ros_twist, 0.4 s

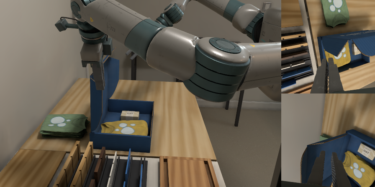R 636 -164 272, 68 31 -66, -69 0 -72, 16. L 695 212 271, 0 -39 -92, -1 -92 39, 4. Base. Camera 540 980 557, 4 -93 -37, -100 -5 3

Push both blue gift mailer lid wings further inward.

right_twist: {linear: {x: 0.078, y: -0.062, z: -0.042}, angular: {x: 0.14, y: 0.27, z: 0.13}}
right_gripper: {position: 0.012}
left_twist: {linear: {x: 0.016, y: 0.004, z: -0.036}, angular: {x: 0.00, y: 0.00, z: 0.00}}
left_gripper: {position: 0.008}
cmd_vel: {linear: {x: 0.000, y: 0.000}, angular: {z: 0.000}}
